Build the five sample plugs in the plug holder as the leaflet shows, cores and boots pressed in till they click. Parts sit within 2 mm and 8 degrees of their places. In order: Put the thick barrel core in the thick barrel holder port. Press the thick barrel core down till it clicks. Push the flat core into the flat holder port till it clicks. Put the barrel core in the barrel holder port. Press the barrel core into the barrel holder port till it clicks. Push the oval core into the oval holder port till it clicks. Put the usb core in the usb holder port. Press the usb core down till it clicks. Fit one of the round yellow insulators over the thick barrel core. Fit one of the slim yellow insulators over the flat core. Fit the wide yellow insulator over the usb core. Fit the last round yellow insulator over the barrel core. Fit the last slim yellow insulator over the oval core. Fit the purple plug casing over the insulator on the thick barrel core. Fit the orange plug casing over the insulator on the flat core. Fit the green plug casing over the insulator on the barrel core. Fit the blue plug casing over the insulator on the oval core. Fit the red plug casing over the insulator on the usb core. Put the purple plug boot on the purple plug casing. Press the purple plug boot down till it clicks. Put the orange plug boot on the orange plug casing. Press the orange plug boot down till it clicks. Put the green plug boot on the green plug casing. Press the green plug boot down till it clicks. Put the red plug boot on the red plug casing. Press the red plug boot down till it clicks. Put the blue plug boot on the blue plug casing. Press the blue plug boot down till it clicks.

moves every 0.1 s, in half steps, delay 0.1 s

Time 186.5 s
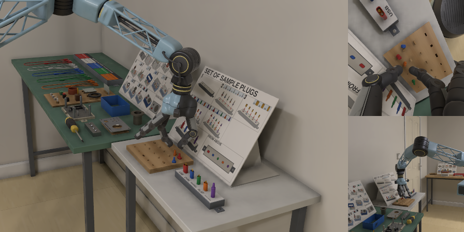C520 R509645591493600501402493517014t500480676i530623658m500517678r470622659e412529620

R500516496500496500500
R500522496500496500500
R500520498
R500516500
R502512500
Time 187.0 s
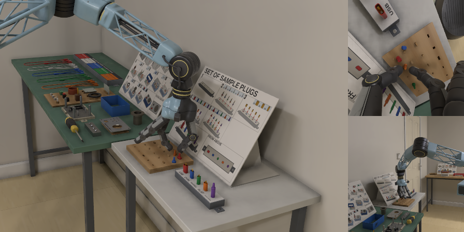C520 R509649591493600501401493514014t500480676i530623658m500517678r470622659e413531620

hold
hold
hold
Rt500502500m500499500r500503498
Rt500505500m500496500
R498500500t500505500
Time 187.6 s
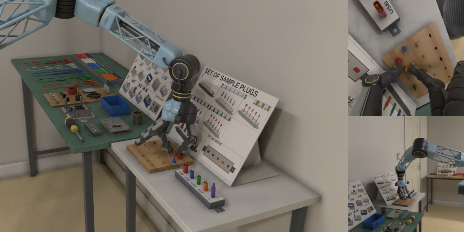C520 R509650591493600501401493515013t500481676i530623658m500517678r470623658e413532620

Rt500505500m500496500
Rt500505500m500496500
Rt500505500m500496500
Rt500505500m500495500
Rt500502499i500501499m500496498r500499501
